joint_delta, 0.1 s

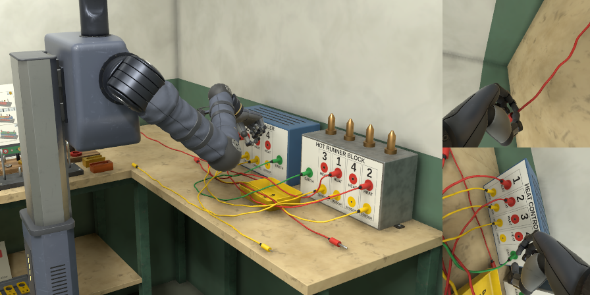R joints 47 -3 -58 85 1 -87 15, 582 68 991, 26 -39 -88, 83 56 -1, 8, tips 18 31 107, 18 63 108, 6 44 74, -10 40 66, -21 39 59. L joints -15 37 46 103 19 -71 -18, 331 703 976, -19 48 -86, -93 -37 0, 0, tips 17 -38 106, 19 -51 108, 6 -44 69, -10 -41 62, -22 -39 56. Torso joints 791. Base. Camera -403 -1475 1542, 46 84 -29, 87 -49 0

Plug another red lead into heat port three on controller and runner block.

R517480479458497500541499t499500500i500501500m500500500r500500500l501500500 L465487548509518498486500t501491495i502509494m500500500r500500500l500500500 B500500500
